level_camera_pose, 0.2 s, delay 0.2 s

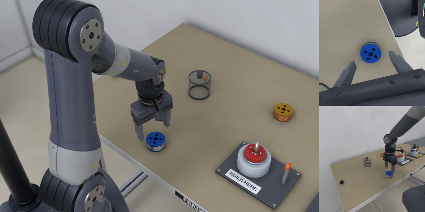R -48 820 760, 1 100 1, -82 1 -57, 80. Base. Camera 891, -3 69 72, 100 4 0
R488705440501600501418501443080 B500500500

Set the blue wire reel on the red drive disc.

R488708440500600501418501443080
